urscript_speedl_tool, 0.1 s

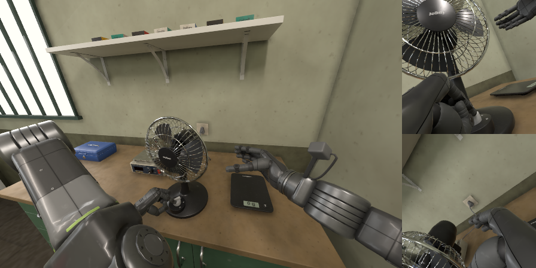R 93 221 349, -90 11 42, 42 -2 91, 96, tips 15 -11 123, 21 104 125, 4 104 125, -13 105 121, -28 103 103. L -130 446 395, 74 57 35, -35 78 -52, 0, tips 21 -44 81, 17 -48 125, 7 -43 74, -10 -40 66, -23 -39 60. Camera 507, -2 37 93, 100 4 0

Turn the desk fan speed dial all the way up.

speedl(in_tool([0.000, 0.000, 0.000, 0.00, 0.00, 0.00]), a=5) # right
rq_move(0) # right
set_thumb([0.000, 0.000, 0.000]) # right
set_index([0.000, 0.000, 0.000]) # right
set_middle([0.000, 0.000, 0.000]) # right
set_ring([0.000, 0.000, 0.000]) # right
set_little([0.000, 0.000, 0.000]) # right
speedl(in_tool([-0.025, -0.002, -0.008, 0.00, 0.00, 0.00]), a=5) # left
rq_move(255) # left
set_thumb([0.000, 0.000, 0.000]) # left
set_index([0.000, 0.000, 0.000]) # left
set_middle([0.000, 0.000, 0.000]) # left
set_ring([0.000, 0.000, 0.000]) # left
set_little([0.000, 0.000, 0.000]) # left
